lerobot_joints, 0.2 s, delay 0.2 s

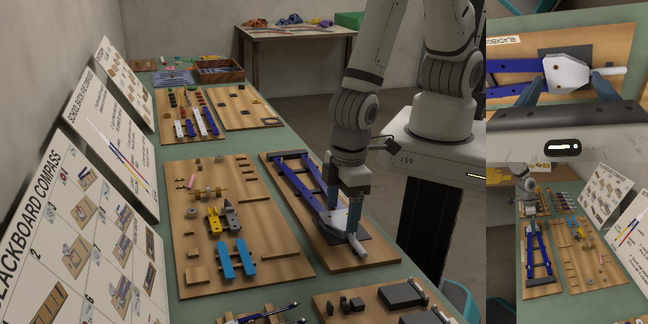R joints 14 30 129 0 22 30, 452 -98 45, 0 0 -100, 69 73 0, 82. Torso joints 505. Base. Camera 1147 132 511, -74 -50 -44, -55 83 -1
{"j1.pos": 13.9, "j2.pos": 29.6, "j3.pos": 128.6, "j4.pos": -0.5, "j5.pos": 21.6, "j6.pos": 30.1, "grip.pos": 75, "t1.pos": 505.0, "forward.pos": 0.0, "left.pos": 0.0, "turn_left.pos": 0.0}

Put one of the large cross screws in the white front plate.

{"j1.pos": 22.0, "j2.pos": 27.1, "j3.pos": 126.9, "j4.pos": -0.2, "j5.pos": 25.8, "j6.pos": 6.5, "grip.pos": 75, "t1.pos": 504.9, "forward.pos": 0.0, "left.pos": 0.0, "turn_left.pos": 0.0}
